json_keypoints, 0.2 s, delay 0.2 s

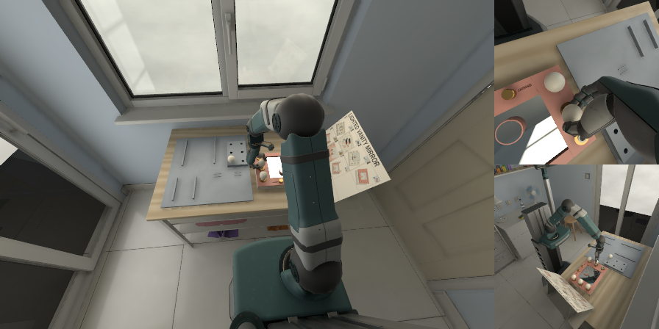R 552 44 847, 20 -57 -80, -27 75 -60, 33, tips 15 23 125, 24 71 126, 7 72 126. Base. Head -5 52. Camera 15 167 1528, 61 -6 -79, -9 -100 0
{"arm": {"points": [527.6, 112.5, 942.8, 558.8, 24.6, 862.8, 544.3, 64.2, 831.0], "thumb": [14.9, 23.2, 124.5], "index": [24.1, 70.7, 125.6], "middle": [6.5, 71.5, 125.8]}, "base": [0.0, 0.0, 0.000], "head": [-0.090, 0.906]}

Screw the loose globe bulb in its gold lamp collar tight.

{"arm": {"points": [593.8, 103.7, 942.3, 546.6, 30.1, 857.9, 563.2, 55.7, 834.9], "thumb": [16.8, 41.6, 120.0], "index": [22.9, 61.5, 123.2], "middle": [6.3, 60.0, 122.2]}}
